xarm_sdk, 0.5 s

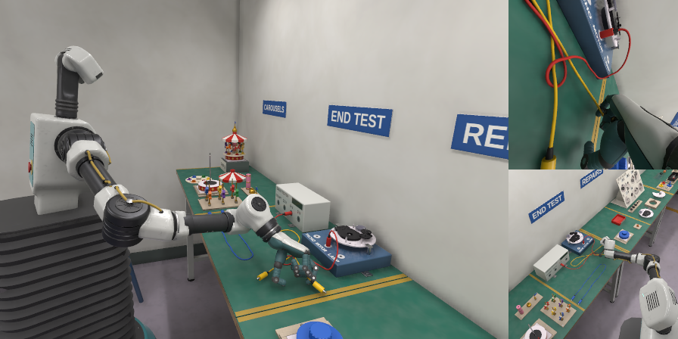R 393 -747 810, -31 -47 -82, 83 -56 0, 32, tips 15 15 108, 16 79 109, 6 43 75, -10 40 66, -21 39 59. Base. Camera -118 -1174 1281, 63 74 -25, 77 -64 3
arm.set_servo_cartesian([392.9, -747.4, 810.4, 179.8, 34.6, 55.9])
arm.set_gripper_position(280)
arm.move_thumb(15.3, 14.6, 108.4)
arm.move_index(15.6, 79.1, 108.8)
arm.move_middle(6.3, 43.4, 74.6)
arm.move_ring(-9.8, 40.2, 66.5)
arm.move_little(-21.4, 38.9, 59.3)
base.move(0.0, 0.0, 0.0)

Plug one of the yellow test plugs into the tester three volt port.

arm.set_servo_cartesian([407.2, -734.9, 835.3, 175.9, 27.3, 46.4])
arm.set_gripper_position(285)
arm.move_thumb(15.3, 14.4, 108.4)
arm.move_index(14.8, 79.8, 109.6)
arm.move_middle(6.3, 43.3, 74.6)
arm.move_ring(-9.8, 40.2, 66.6)
arm.move_little(-21.2, 38.9, 59.2)
